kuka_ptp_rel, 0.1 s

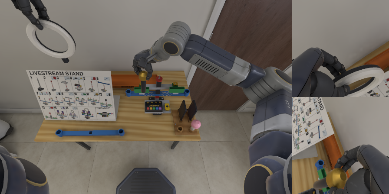R joints 25 79 -74 95 67 -72 21, 509 12 394, 1 1 -100, 70 71 1, 34, tips 15 21 124, 24 69 125, 6 70 126, -10 42 56, -22 42 51. L joints 55 98 -52 71 74 -92 14, 577 363 578, 0 0 -100, -100 -1 0, 16, tips 16 -30 125, 24 -61 126, 6 -61 125, -10 -43 56, -22 -42 51. Torso joints 713. Base. Head 0 55. Camera 107 1 803, 57 0 -82, 0 -100 0

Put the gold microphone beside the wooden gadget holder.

R: PTP_REL {A1 4.46, A2 -1.00, A3 0.20, A4 3.48, A5 1.72, A6 -0.43, A7 -2.67}
R: GRIP(19.4)
L: PTP_REL {A1 -0.05, A2 0.06, A3 0.01, A4 -0.08, A5 0.01, A6 -0.02, A7 -0.01}
L: GRIP(1.2)
